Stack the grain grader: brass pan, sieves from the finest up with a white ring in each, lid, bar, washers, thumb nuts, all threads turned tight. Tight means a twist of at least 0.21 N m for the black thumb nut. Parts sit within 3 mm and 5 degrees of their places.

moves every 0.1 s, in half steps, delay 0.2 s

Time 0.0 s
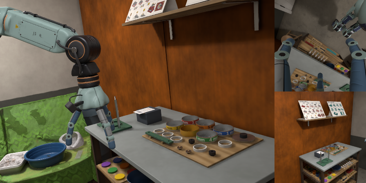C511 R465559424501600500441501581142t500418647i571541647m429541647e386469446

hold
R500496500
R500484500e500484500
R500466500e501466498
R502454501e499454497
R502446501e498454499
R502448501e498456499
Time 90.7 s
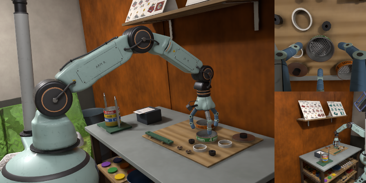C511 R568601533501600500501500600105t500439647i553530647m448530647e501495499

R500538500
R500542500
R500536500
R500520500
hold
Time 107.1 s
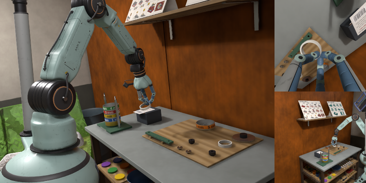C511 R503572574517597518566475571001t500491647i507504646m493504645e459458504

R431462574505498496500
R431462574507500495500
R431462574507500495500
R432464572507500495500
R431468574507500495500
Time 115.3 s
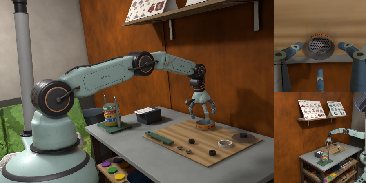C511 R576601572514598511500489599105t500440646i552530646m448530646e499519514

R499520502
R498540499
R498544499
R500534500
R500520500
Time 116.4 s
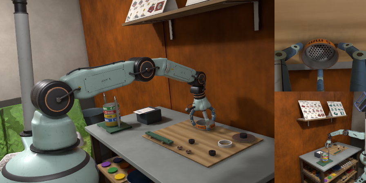C511 R576610572514598511500489599100t500442646i550529646m450529646e500525515

Rt500497500i499499500m502499500
Rt500506500i487493499m513493499
Rt500516499i476486496m524486497
Rt500523498i469483493m531482494
hold
Ri471484493m529485494
Rt500520498i472485494m528486495
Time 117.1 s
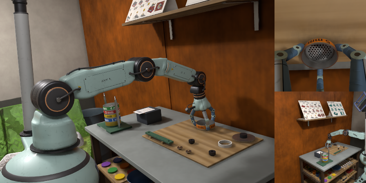C511 R576610572514598511500489599090t500445646i545525646m454526646e500525515

Rt500519498i474486494m526487495
Ri474486495m525487496
R500498500t500518498i475487495
R500482500t500517498
R496462503
R478440511
R454432520i476487495m524488496
R431438530
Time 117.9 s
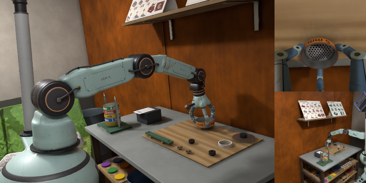C511 R575605572515598511500489599090t500445646i545525646m454526646e500521515

R417452534
R410454537
R409456536
R409456536
R409456539
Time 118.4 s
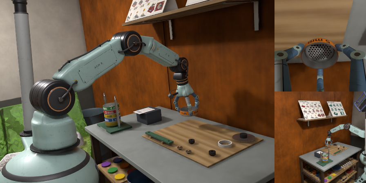C511 R555591580515598511500488599090t500445646i545525646m454526646e489497518

R412458538
R410458537499498502500
R410458537
R410458537
R410458537499500502500
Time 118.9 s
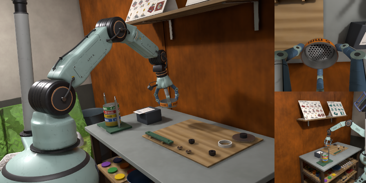C511 R530579590515598511499489599090t500445646i545525646m454526646e475482520

R409456539
R410458537
R410458537
R412458538
R412460538
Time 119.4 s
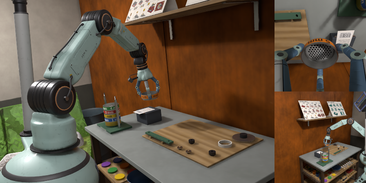C511 R505568600514598511500489599090t500445646i545525646m454526646e462473521

R408464538
R408472538
R404482540
R403494542
R401500541
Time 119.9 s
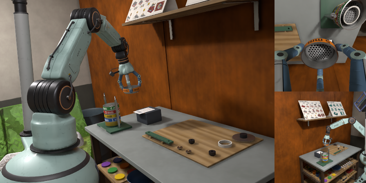C511 R480558610514598511500489599090t500445646i545525646m454526646e450469523

R401502541
R407508539
R416518535
R443542523
R471562511
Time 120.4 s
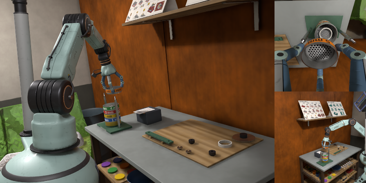C511 R454559620514598511500489599090t500445646i545525646m454526646e439472530

R488560505
R496544500
R500520500
hold
R501500498
